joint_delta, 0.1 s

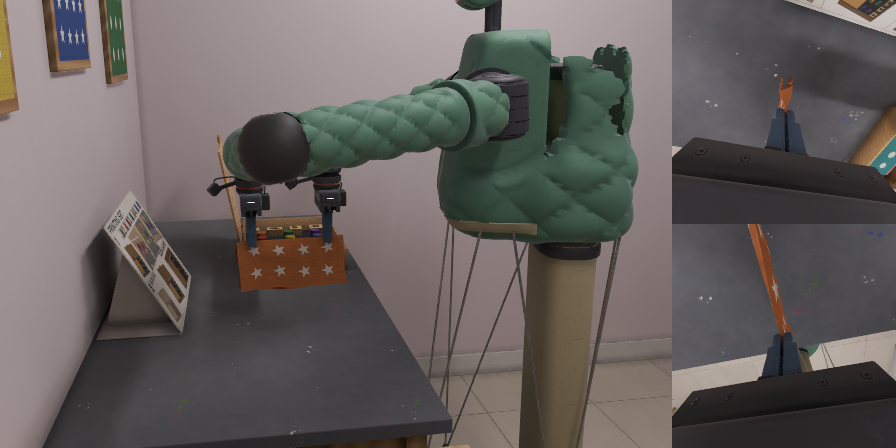R joints 70 19 -87 130 73 -99 94, 448 97 197, 0 0 -100, 24 -97 0, 2. L joints 87 47 -99 123 -99 81 -89, 624 143 197, 0 0 -100, 25 -97 0, 2. Torso joints 747. Base. Camera 280 1697 635, 9 -97 -24, -100 -9 -1

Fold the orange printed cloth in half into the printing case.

R506544499534507505492499 L504458499495504501536498 B500500500
